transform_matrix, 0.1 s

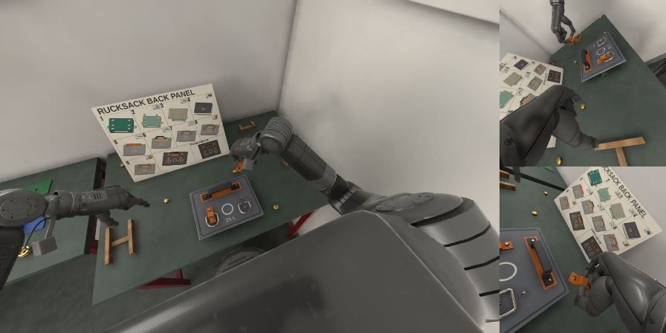R 394 -142 967, 0 -1 -100, 84 54 0, 7, tips 17 31 106, 18 61 108, 7 45 62, -10 43 56, -22 42 51. L 362 242 958, 0 0 -100, -27 96 0, 55, tips 15 1 125, 15 -94 126, 6 -44 74, -10 -40 66, -21 -39 59. Base. Head -23 55. Camera 57 -27 1465, 53 -22 -82, -39 -92 0
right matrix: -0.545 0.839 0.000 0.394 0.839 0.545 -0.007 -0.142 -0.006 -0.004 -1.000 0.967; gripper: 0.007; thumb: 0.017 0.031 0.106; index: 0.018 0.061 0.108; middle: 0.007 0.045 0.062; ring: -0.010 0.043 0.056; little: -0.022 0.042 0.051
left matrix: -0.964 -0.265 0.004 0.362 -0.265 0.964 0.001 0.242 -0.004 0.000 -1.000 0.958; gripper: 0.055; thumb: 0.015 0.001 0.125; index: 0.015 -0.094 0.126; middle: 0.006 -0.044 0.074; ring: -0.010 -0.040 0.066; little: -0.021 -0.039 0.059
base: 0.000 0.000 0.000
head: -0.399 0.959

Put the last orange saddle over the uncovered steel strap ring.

right matrix: -0.737 0.676 -0.004 0.367 0.676 0.737 0.003 -0.131 0.005 -0.001 -1.000 0.968; gripper: 0.000; thumb: 0.017 0.034 0.104; index: 0.019 0.055 0.105; middle: 0.007 0.044 0.063; little: -0.021 0.042 0.051
left matrix: -0.964 -0.265 0.004 0.362 -0.265 0.964 0.003 0.242 -0.005 0.001 -1.000 0.958; thumb: 0.016 0.001 0.124; ring: -0.010 -0.040 0.065
